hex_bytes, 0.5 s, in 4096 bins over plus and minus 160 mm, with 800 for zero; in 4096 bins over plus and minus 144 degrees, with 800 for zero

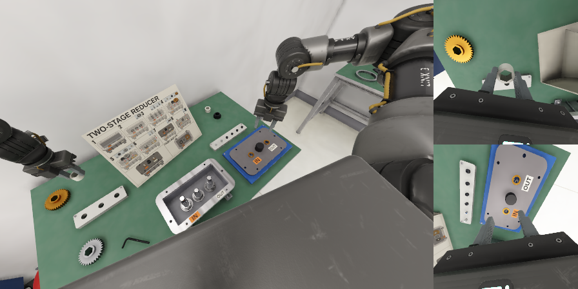R 205 478 425, 0 100 -1, 94 0 -35, 52. L -552 528 224, -1 100 1, 94 0 34, 35. Base. Camera 665, 0 82 57, 100 0 0

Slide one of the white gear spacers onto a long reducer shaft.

800800800800800800876356C636EA7F87FE9D3FFF800800800
